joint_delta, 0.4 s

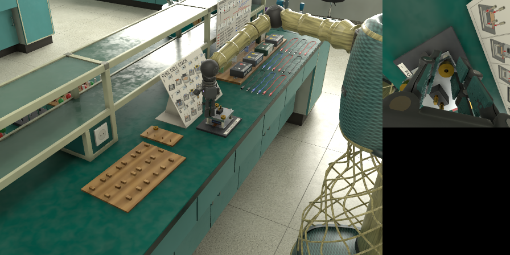R joints 91 50 71 101 87 72 -149, 747 -273 922, 0 0 -100, 34 -94 0, 29. Torso joints 764. Base. Camera 674 1484 1934, 8 -84 -53, -100 -9 0

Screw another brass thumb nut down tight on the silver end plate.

R499501503499501502430488 T499 B500500500
